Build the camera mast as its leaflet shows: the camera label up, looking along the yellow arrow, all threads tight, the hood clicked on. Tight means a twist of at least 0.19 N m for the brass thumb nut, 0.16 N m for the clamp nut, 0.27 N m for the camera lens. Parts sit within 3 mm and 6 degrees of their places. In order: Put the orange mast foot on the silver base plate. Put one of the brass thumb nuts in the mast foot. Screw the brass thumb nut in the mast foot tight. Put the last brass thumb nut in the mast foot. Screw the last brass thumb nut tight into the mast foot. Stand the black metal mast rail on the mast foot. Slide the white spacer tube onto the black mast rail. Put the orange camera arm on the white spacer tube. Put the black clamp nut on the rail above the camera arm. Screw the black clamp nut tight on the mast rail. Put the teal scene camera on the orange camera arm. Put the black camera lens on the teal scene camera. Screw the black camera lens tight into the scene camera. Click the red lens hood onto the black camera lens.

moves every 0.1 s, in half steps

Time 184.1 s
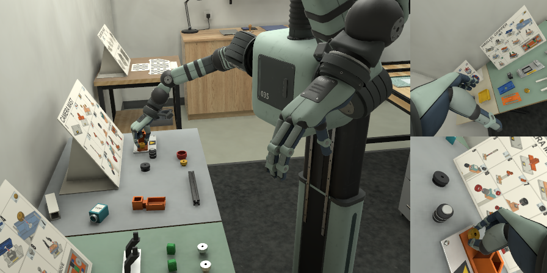C525 R432669606500600499413500451009t509524604i513554605m506538553r492536547e514590619 L531566376501600500587500549081t513510603i518411604m503411605r489410602e547502446

R502498502500518500500t510534484
R502498502500518500500e516516496
R502496502502518500500
R502496502502512500500
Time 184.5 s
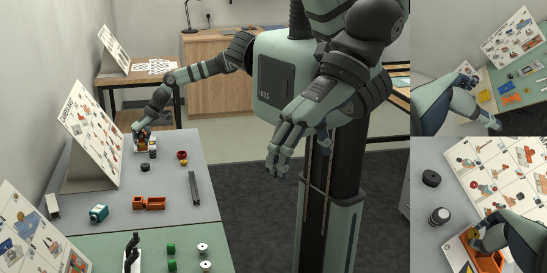C525 R432669606500600500407500463009t509524604i513554605m506538553r492536547e517593618 L531566376501600500587500549081t513510603i518411604m503411605r489410602e547502446

R502498502500508502500
R502498502500506502500
R502496502500506500500t511534483
R502498502500508500500
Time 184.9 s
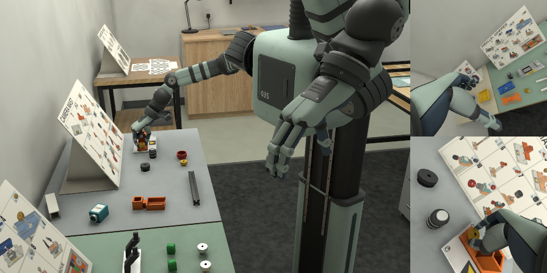C525 R432669606500600499406500467009t509524604i513554605m506538553r492536547e518594618 L531566376501600500587500549081t513510603i518411604m503411605r489410602e547502446

R502498502500508500500
R504496502500506500500
R504498500502506500500
R502498500502506500500
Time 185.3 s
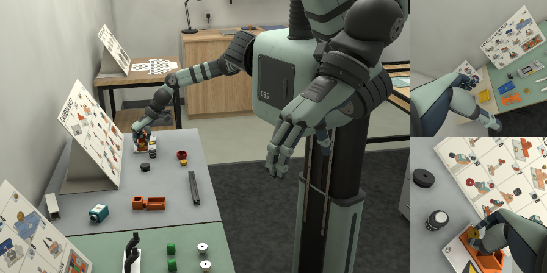C525 R432669606500600500404500472009t510524604i513554605m506538553r492536547e519595618 L531566376501600500587500549081t513510603i518411604m503411605r489410602e547502446

R502496500500506500500
R502496502500506500500
R502498502500506500500
R502498500500508500500t512534483i507467482
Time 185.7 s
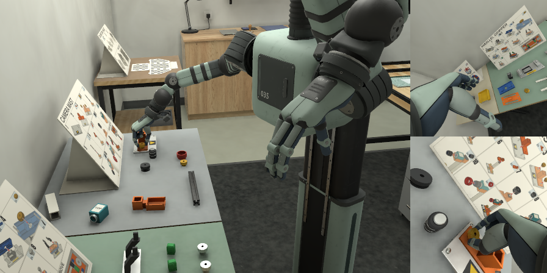C525 R432669606500600500403500475009t510524604i513554605m506538553r492536547e519595618 L531566376501600500587500549081t513510603i518411604m503411605r489410602e547502446

R504496500500508500500
R502498500500506500500
R502498500500506500500
R504496500500506502500
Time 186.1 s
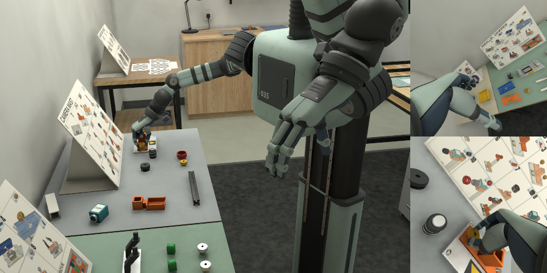C525 R432669606500600500402500480010t511524604i513554605m506538553r492536547e520595618 L531566376501600500587500549081t513510603i518411604m503411605r489410602e547502446

R504498500500506502500
R502498500500508500500
R502498500500500500500
hold
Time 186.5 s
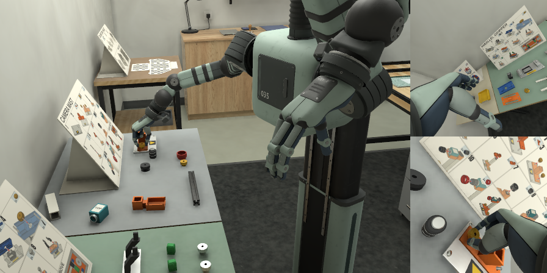C525 R432669606499600499402499482010t511524604i513554605m506538553r492536547e520596618 L531566376501600500587500549081t513510603i518411604m503411605r489410602e547502446

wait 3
Rt510532485i506470485
Rt505515495i502485495
Rt500499500i499500500
Ri500501500
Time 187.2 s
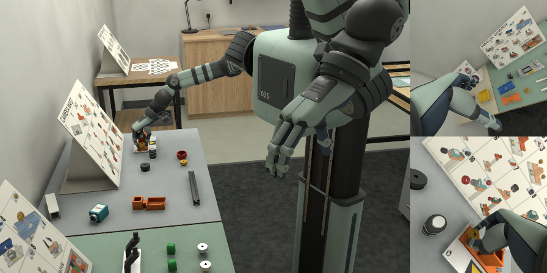C525 R432669606499600499402499481012t511522604i512555606m506538553r492536547e520596618 L531566376501600500587500549081t513510603i518411604m503411605r489410602e547502446

R504498500i500501500
Rt501500500
Rt501499500i500501500
Rt501495500i500505500m500500501r500499501
Rt501493500i500507499m500499504r500499504
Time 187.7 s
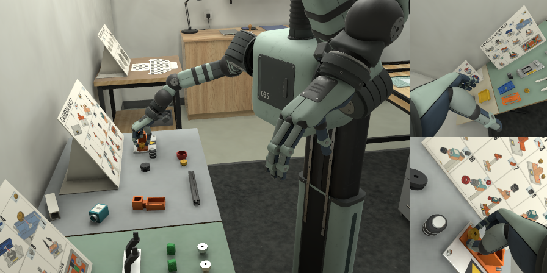C525 R432669606499600500402499481015t511520604i513558606m506538553r492536548e520596618 L531566376501600500587500549081t513510603i518411604m503411605r489410602e547502446

Rt501496500m500498506
Ri500502500m500499506r500499505
Rt501501500m500500505r500499504
Rm500500504r500499504
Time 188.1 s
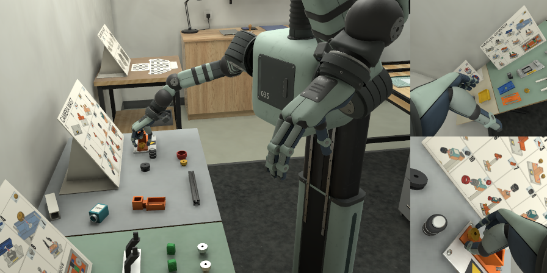C525 R432669606499600500402499482021t512516604i512563605m506536560r492534553e520596618 L531566376501600500587500549081t513510603i518411604m503411605r489410602e547502446

Ri500499500
hold
hold
Rt500498500i500502500
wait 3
Rt500499500
hold
hold
R502496500500498500500t500502500i500497500
